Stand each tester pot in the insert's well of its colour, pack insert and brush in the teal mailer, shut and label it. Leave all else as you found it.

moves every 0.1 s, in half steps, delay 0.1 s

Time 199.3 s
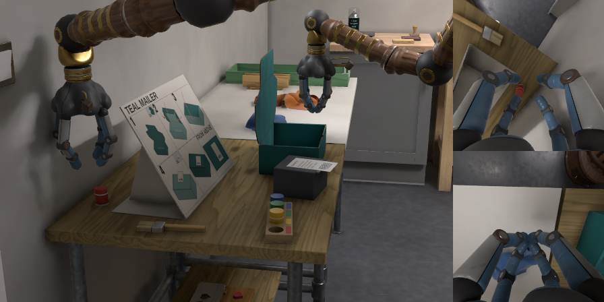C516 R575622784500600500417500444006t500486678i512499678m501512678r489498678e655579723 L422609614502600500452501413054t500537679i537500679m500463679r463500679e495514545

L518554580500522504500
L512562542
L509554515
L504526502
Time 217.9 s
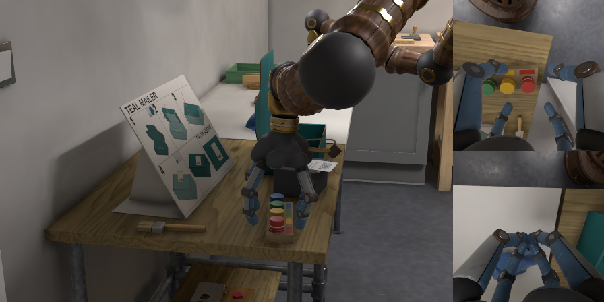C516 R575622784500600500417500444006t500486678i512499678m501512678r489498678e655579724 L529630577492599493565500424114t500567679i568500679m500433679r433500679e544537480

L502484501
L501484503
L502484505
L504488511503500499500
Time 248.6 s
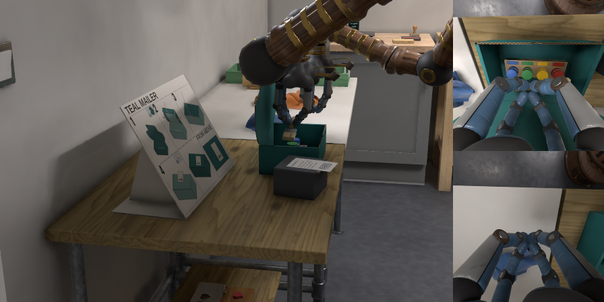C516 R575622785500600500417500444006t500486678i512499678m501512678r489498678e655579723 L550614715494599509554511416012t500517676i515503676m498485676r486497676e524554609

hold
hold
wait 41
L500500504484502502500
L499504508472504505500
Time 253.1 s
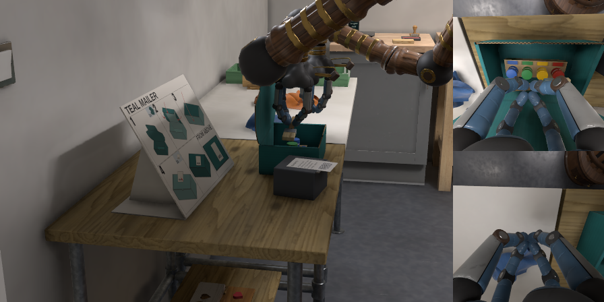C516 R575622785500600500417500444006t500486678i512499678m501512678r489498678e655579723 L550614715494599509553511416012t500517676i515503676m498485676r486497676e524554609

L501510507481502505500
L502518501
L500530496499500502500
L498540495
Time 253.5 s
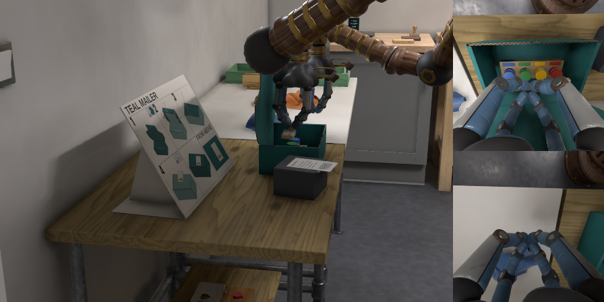C516 R575622785500600499417500444006t500486678i512499678m501512678r489498678e655579723 L550617716492600495552500415012t500517676i515503676m498485676r486497676e527550618

L500538496e507508503
L501530498e506504502
L500520500e506504502
L502512496
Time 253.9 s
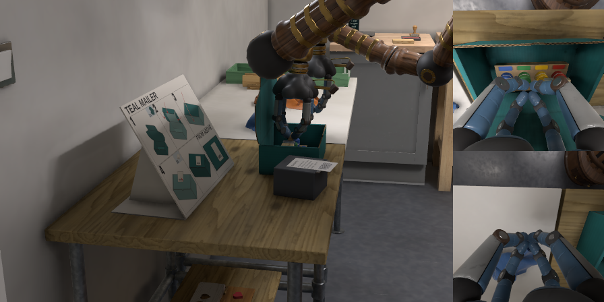C516 R575622785500600500417500444006t500486678i512499678m501512678r489498678e655579723 L549625716491599495552500415012t500517676i515503676m498485676r486497676e529552618

L502504496
hold
hold
hold
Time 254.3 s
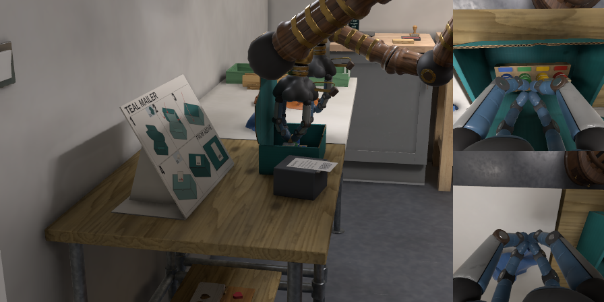C516 R575622785500600500417500444006t500486678i512499678m501512678r489498678e655579723 L549627716491599495552501415012t500516676i515504676m497485676r486497677e529552618

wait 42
L501498498
hold
hold
hold
R500458496500512500500 Lm503507496
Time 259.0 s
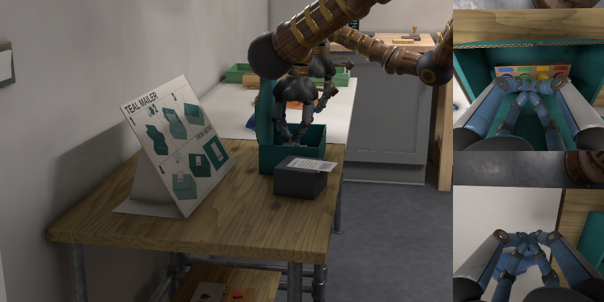C516 R575622785500600500417500444006t500486678i512499678m501512678r489498678e655579723 L549626716491599495552501415012t500516676i515504676m497485676r486497677e529552618

R499422497500524500500e489478526 Lt500501499i497496497m503502498r503503497
R496416498500526500500e511460555 Lt500509501i508496500m503492501r492503500
R498428499500522500500e533444575 Lt500514503i515496503m503485503r484503502
R503432499500522500500e538436579 Lt500513503i516497503m502484503r483502503
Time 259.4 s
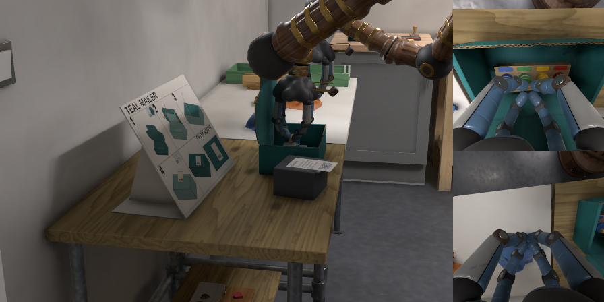C516 R574608784500600500409500458006t500486678i512499678m501512678r489498678e656575729 L549627716491600495552501415020t500521676i518501675m499482676r483499676e529552618

R504422500498526499500e533426580 Lm500489503r489500503
R503412499498528499500e526416581 L500496496i505500501m500496501
R501406498497528501500e522412575 L500490496
R501414498497526501500e515420561 L501478494
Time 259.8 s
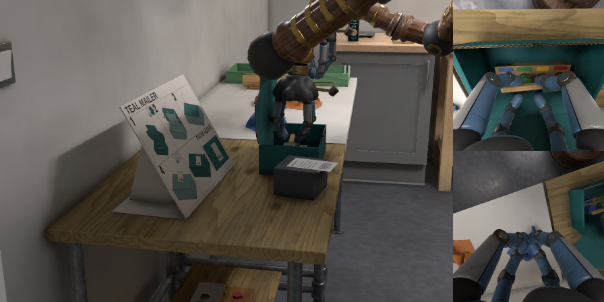C516 R575591785500600501403501476006t500486678i512499678m501512678r489498678e664560745 L549626716491599495552501415043t500531679i531500679m500469679r469500679e529552618

R501448498497516501500e505450535 L506452492501502498500
L519434486501508498500
L543444475501526494500
L563458460502542490500
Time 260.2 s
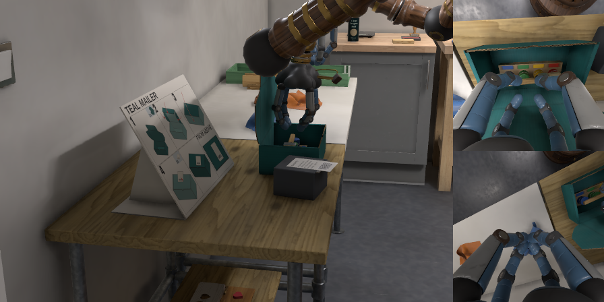C516 R575582785500600500401500486006t500486678i512499678m501512678r489498678e667550753 L552615714492600497547501412043t500531679i531500679m500469679r469500679e527550617

R502496496500500500500 L564450447503550488500e478496471
L552442446503546488500e474488474
L528462464499526491500
L510488487497508497500
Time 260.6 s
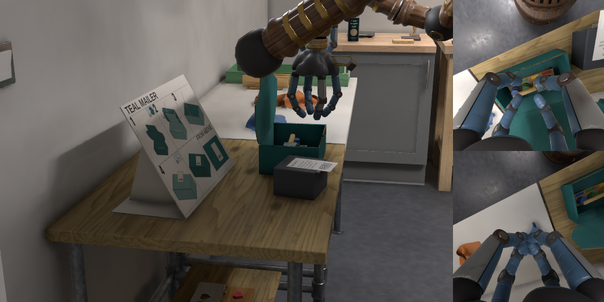C516 R575582784500600500401500486006t500486678i512499678m501512678r489498678e667550753 L565605705499600501516501401043t500531679i532500679m500469679r469500679e522550610

hold
hold
hold
hold
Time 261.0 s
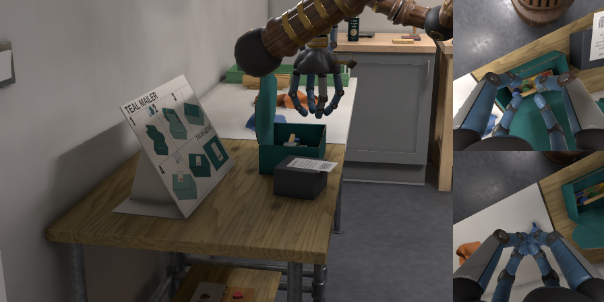C516 R575582785500600500401500486006t500486678i512499678m501512678r489498678e667550753 L565605704500600500514500401043t500531679i531500679m500469679r469500679e522549611

R498496495 L502498494
R496496494 L502498494
hold
hold
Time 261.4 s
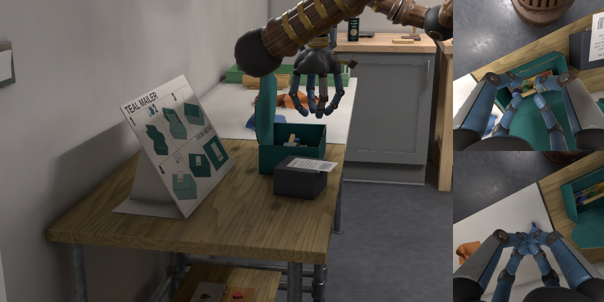C516 R574582784500600500401500486006t500486678i512499678m501512678r489498678e667550753 L565604704500600500514500401043t500531679i531500679m500469679r469500679e522549610

hold
B499499501
L502498496 B495495505
B487489513
B479481523
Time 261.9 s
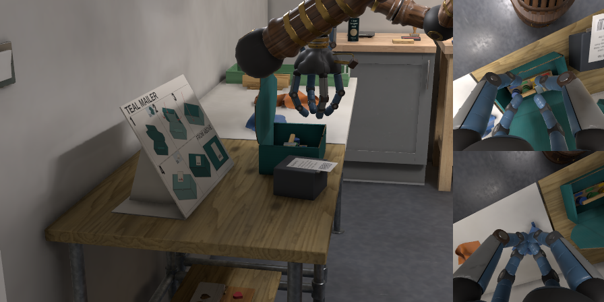C516 R574582784500600500401500484006t500486678i512499678m501512678r489498678e667550754 L566605703500600500515500401043t500531679i531500679m500469679r469500679e523549610

B471473531
B465466537
B460461543
B456458548
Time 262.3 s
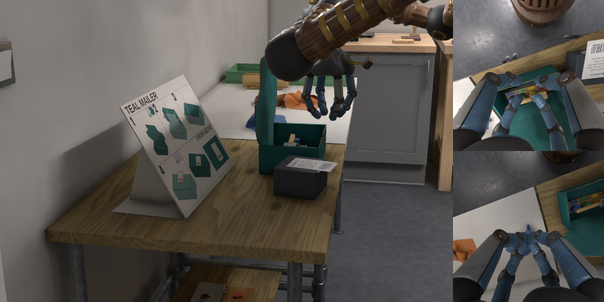C516 R575582777500600500403500475006t500486678i512499678m501512678r489498678e670550756 L575604696500600500525500403043t500531679i531500679m500469679r469500679e539549600

B454456550
B454455551
B455456550
B457459547
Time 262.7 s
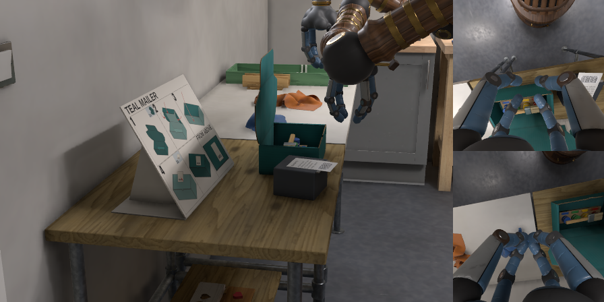C516 R576582767500600500408500460006t500486678i512499678m501512678r489498678e673550761 L589604687500600500540500408043t500531679i531500679m500469679r469500679e567549587

B461462542
B466467537
B473474530
B480482522
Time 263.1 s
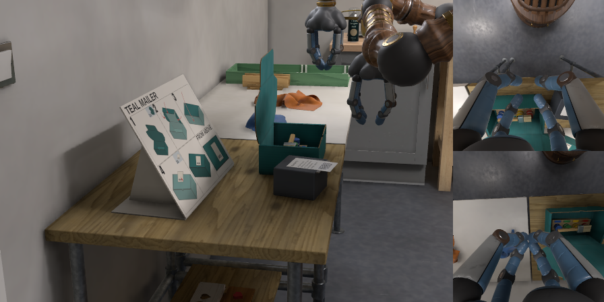C516 R578582759500600500414500449006t500486678i512499678m501512678r489498678e675550766 L601604682500600500551500414043t500531679i531500679m500469679r469500679e594549579

B488489513
hold
hold
hold
